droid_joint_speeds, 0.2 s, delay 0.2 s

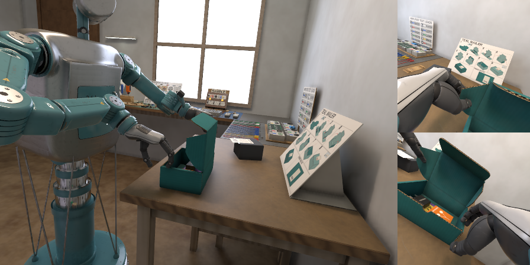R joints 69 45 -90 133 9 -81 96, 454 -108 879, 23 17 -96, 97 -1 24, 52, tips 15 13 124, 22 80 125, 4 81 125. L joints 48 40 -58 123 -1 -78 133, 561 132 946, 59 -56 -58, -69 -73 -1, 4, tips 14 -37 124, 22 -54 126, 5 -57 125. Torso joints 274. Base. Camera 746 -730 1152, -26 94 -23, 96 28 8

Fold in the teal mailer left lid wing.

[-0.01, 0.00, 0.00, -0.01, -0.01, 0.01, 0.00, 0.44, 0.000, 0.000, 0.000, 0.000, 0.000, 0.000, 0.000, 0.000, 0.000, 0.34, 0.50, -0.32, -0.26, 0.83, 1.33, -0.88, 0.52, 0.001, 0.058, 0.001, -0.005, -0.047, 0.001, -0.005, -0.042, 0.000, 0.002, 0.000, 0.000, 0.00]
